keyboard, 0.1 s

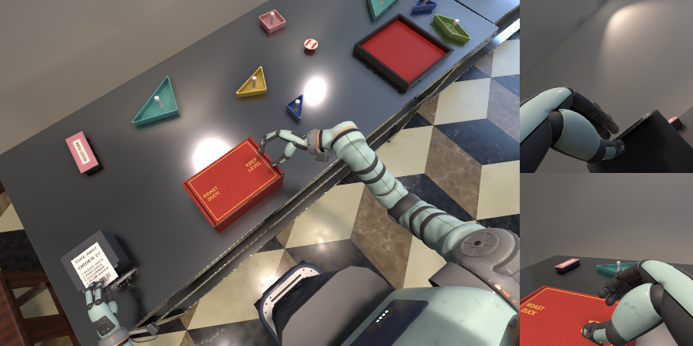R 16 662 324, -68 61 -40, -62 -19 76, 34, tips 12 16 105, 18 62 105, 4 62 106. L -404 747 3, -42 49 76, 33 87 -38, 9, tips 13 -28 105, 17 -49 106, 4 -51 105. Base. Camera 826, -1 92 38, 100 1 0

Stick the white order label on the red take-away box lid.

L> x9 thumb 0 -1 0 index 0 2 0 middle 0 1 0
